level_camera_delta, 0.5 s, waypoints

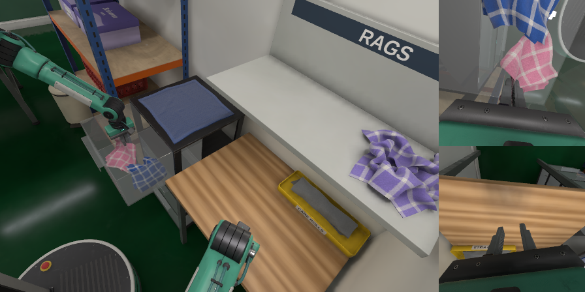R 118 661 221, 24 91 35, -83 0 56, 32. L -364 834 704, 2 100 2, -76 2 -64, 3. Base. Camera 1575, 7 76 65, 100 -9 0

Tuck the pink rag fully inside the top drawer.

R500500500500500500500 L481448514499500501499
